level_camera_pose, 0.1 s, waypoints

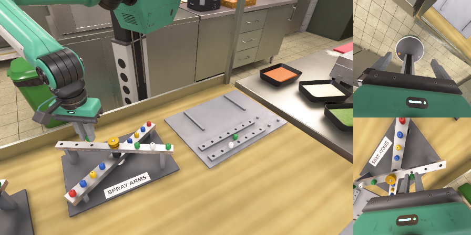R -246 424 414, 1 100 0, -99 1 12, 14. L 142 197 1020, 0 100 -1, -56 0 -83, 110. Base. Camera 549, 1 65 76, 100 -1 0
R439606354501600500401501512014 L535549505500600499444500417110 B500500500

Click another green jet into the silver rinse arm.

R439612354501600500401501512000 L535549505500600500444500417110 B501500500
